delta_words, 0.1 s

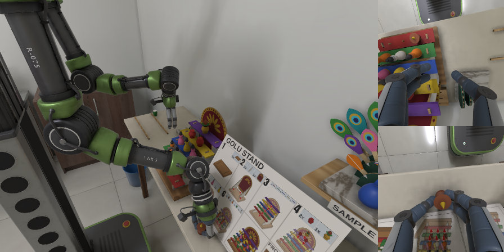R 40 643 405, -3 100 7, -47 -8 88, 13, tips 0 -17 146, 12 15 147, -12 13 148. L -88 467 816, 2 100 -8, -23 8 97, 40, tips 0 29 146, 12 -27 146, -12 -28 146. Base. Camera 666, 0 51 86, 100 1 0

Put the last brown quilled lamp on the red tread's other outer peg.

R down 1 close 9t500507497i500496498m500497498 L right 0 close 1t500500500i500500500m500500500 B500500500
